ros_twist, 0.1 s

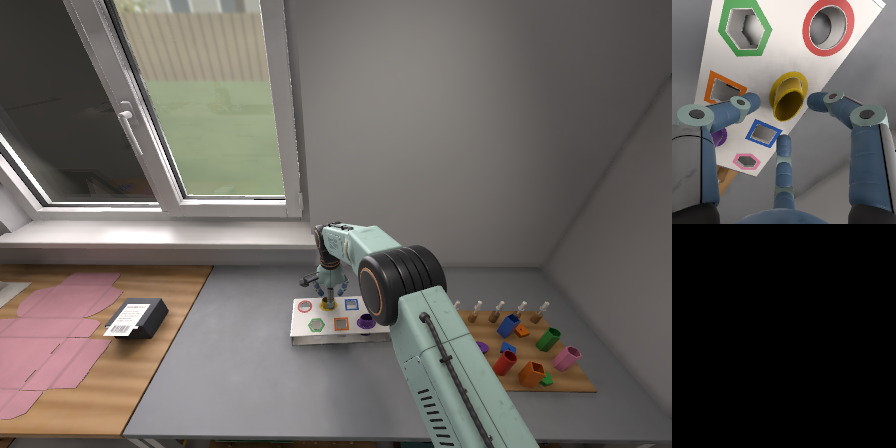R 603 251 108, -3 0 -100, 100 6 -3, 54, tips 0 -35 146, 30 17 146, -30 17 146. Base. Camera 57 214 799, 81 3 -58, 4 -100 0

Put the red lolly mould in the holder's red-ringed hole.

twist: {linear: {x: -0.071, y: -0.190, z: 0.093}, angular: {x: 0.00, y: 0.00, z: 0.18}}
gripper: {position: 0.057}
thumb: {thumb_x: 0.000, thumb_y: 0.000, thumb_z: 0.000}
index: {index_x: 0.000, index_y: 0.000, index_z: 0.000}
middle: {middle_x: 0.000, middle_y: 0.000, middle_z: 0.000}
cmd_vel: {linear: {x: 0.000, y: 0.000}, angular: {z: 0.00}}
